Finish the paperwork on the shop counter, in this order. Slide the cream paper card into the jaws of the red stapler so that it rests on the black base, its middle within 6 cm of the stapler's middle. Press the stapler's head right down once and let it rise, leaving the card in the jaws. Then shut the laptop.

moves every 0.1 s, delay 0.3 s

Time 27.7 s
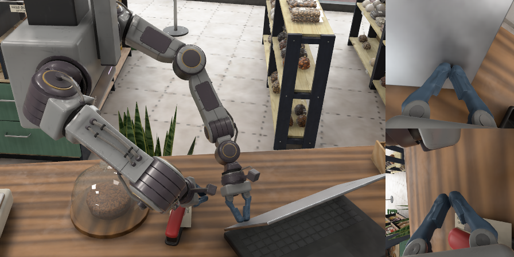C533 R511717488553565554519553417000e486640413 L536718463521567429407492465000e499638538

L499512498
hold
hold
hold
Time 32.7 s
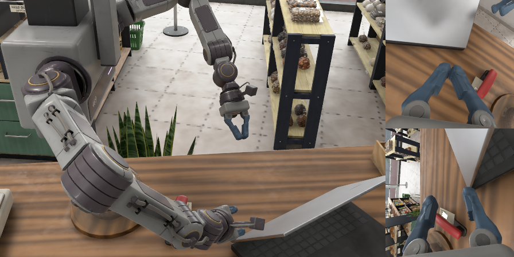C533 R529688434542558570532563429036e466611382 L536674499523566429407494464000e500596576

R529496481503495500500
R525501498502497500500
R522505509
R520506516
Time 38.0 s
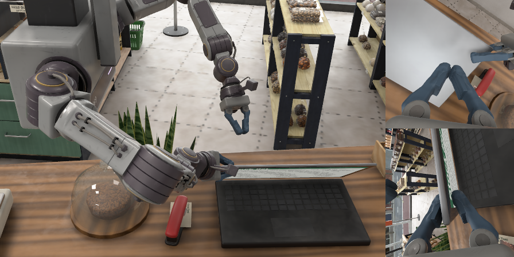C533 R528687482566551555506569428006e485625401 L536672500523566429407494465000e498594578

R498526485507501502500
R497521490
hold
hold
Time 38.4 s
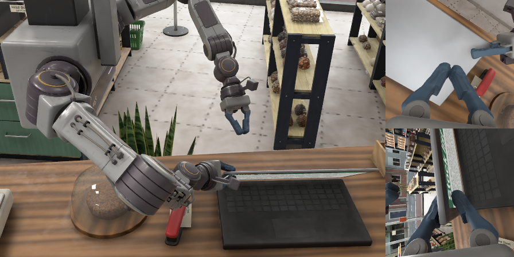C533 R529689479566542562508578438006e481629398 L536672500523566429407494465000e499594578

R497511499498500502500
R497511499
R497512498499500502500
R497517495502500502500
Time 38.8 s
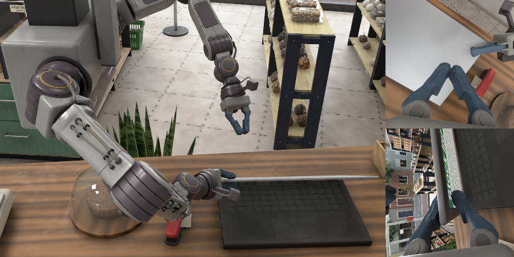C533 R529692476567539564508581442006e480631397 L536672500523566429407494465000e499594578

R497523491505500503500
R498531486510500503500
R498536485513500503500
R498539485515500502500
R497538487514500502500
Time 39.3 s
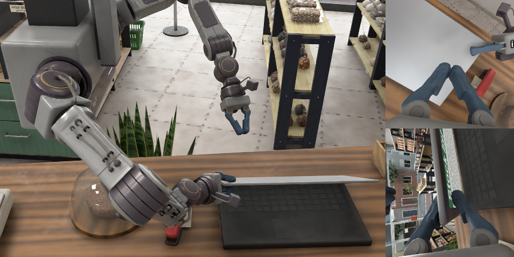C533 R529694475566536566508584446006e479633397 L536672500523566429407494465000e499594578

R497533490511500502500
R496527493507500502500
R496519496503500502500
hold
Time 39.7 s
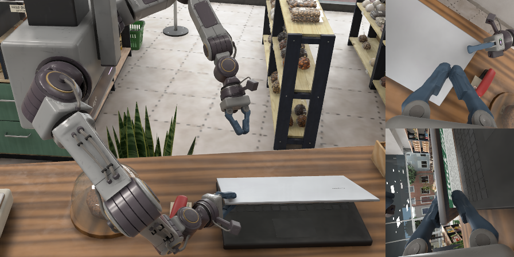C533 R529703470566523572507593464006e475643400 L536672500523566429407494464000e499594578

R496511500
hold
hold
R496509500498500502534
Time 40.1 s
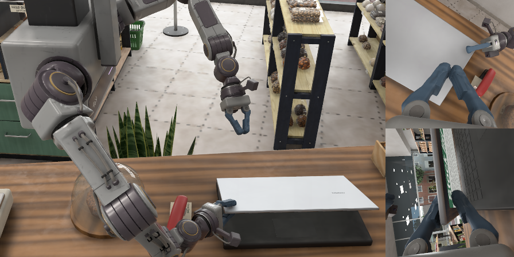C533 R529707468566518573507595470006e473648403 L536672500523566429407494465000e499594578

R496508500
R496507500
R495504500
R490500496
R484496492 L500501499
R477495487 L500507491499501500500
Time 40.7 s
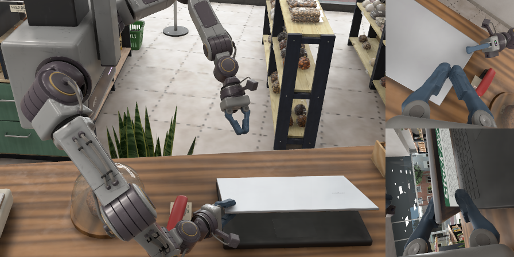C533 R528708468566520573506595469018e473648403 L536672500523566429407494464000e498594578

R475493486 L499515481
R476491487496499501500 L499525469500502500500
R478489489492498502500 L498532460501502500500
R481485492486497502500 L498536455501502500500
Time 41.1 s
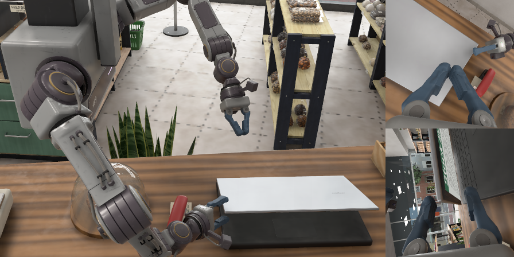C533 R523707465566521572505595468040e471647399 L536673499522566428406494465000e499595577

R482482493483496503500 L498537453500502500500
R483480494482496503500 L497537454500502501500
R484481495484496503500 L497536457500502501500
R488485496487497503500 L498533464
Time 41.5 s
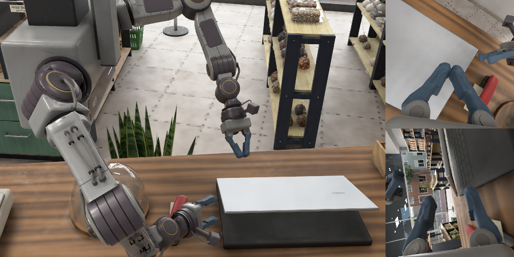C533 R515703462564530571504591458040e469640392 L536683485520567428406494467000e504603566

R491489498491497502500 L499530473
L500527482500500499500
L500526488
L500523491
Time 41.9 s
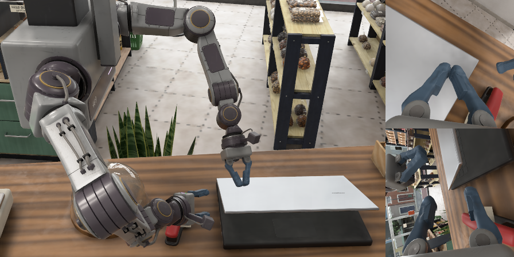C533 R510697460560545566503582442040e467628386 L535695471518567428405493470000e507614552

L500522493
L501523493500500500500
L501527493
L499537495
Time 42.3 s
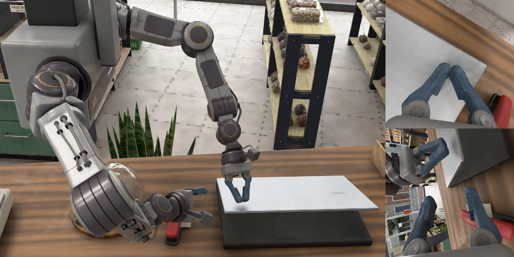C533 R509695460559547566503580440040e467626384 L535704467518567428405493470000e505623546

L498540496502500501500
R499500500 L498537498
L498533500
L498528501
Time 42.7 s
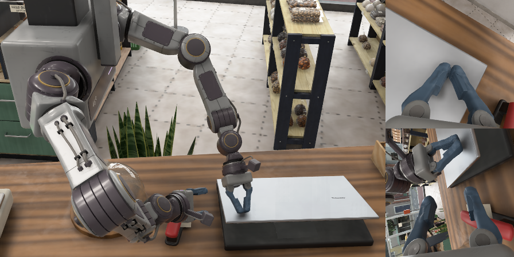C533 R510696460559547566503580440040e467626384 L535711463518565426405493470000e503630541

L498525502
L498522503
L498520504
L498516504
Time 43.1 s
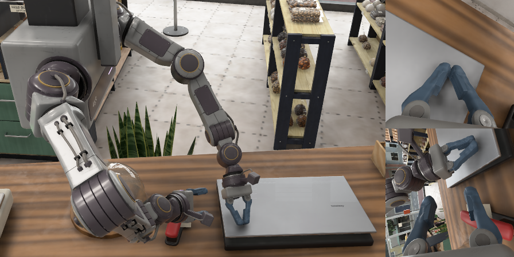C533 R509695460559547566503580440040e467626384 L535719462518565427405493471000e498639537

hold
hold
hold
hold
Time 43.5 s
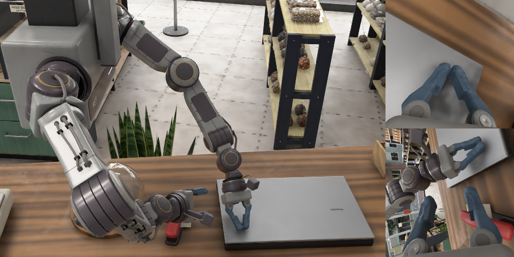C533 R509695460559547566503580440040e467626384 L536723462518565427405493471000e495644534

hold
hold
R498501501
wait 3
R499500501500500500532 L498499504502499501540
L498488506502499501540
L499474511501500501540
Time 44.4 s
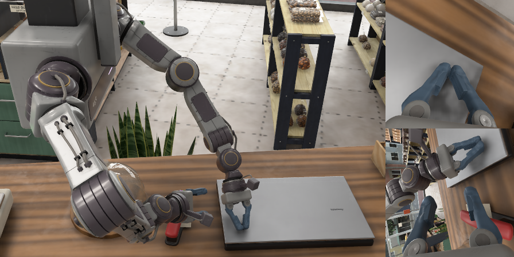C533 R509696460559547566503580440040e467626384 L536723462518566427405493471000e495644534

R501500500 L502463516500500501540
L504460525500500501540
L504462531500500501540
L504469529500500500540
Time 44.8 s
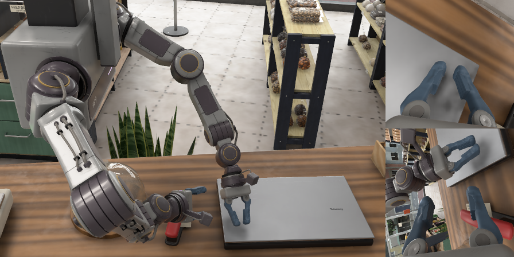C533 R509696460559547566503580440051e466626384 L535718464518567428405493470016e498639537

L504478523500501500534
L502487513
hold
hold
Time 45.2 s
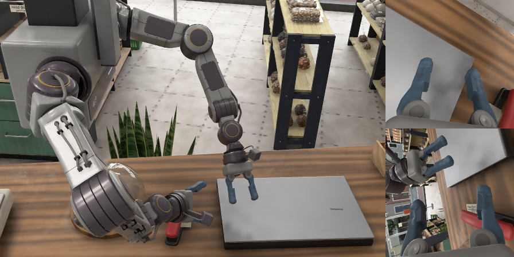C533 R509696460559547566503580440072e467626384 L536706474518567428405493469051e505626548

hold
hold
hold
hold
hold
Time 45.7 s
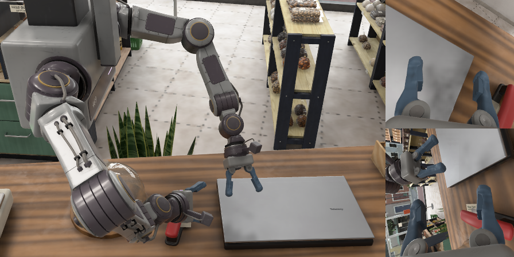C533 R509696460559547566503580440072e467626384 L537704476517567428405493470072e505623552

R500500499
hold
hold
hold
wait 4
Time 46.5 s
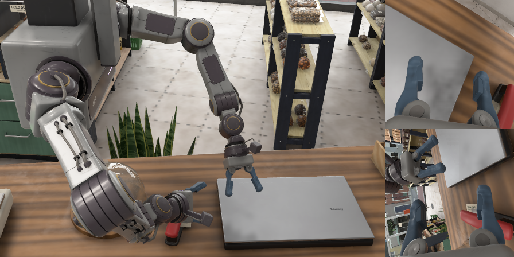C533 R509696460559547566503580440072e466626384 L537704476517567428405493470072e505623552

hold
hold
hold
hold
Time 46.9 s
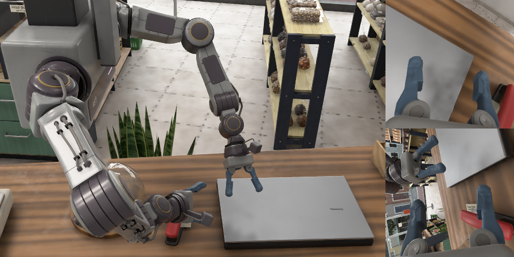C533 R509696460559547566503580440072e466626384 L537704476517567428405493470072e505623552

hold
hold
hold
hold
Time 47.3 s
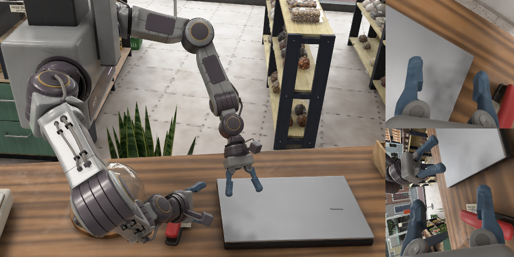C533 R509696460559547566503580440072e466626384 L537704476517567428405493470072e505623552

done
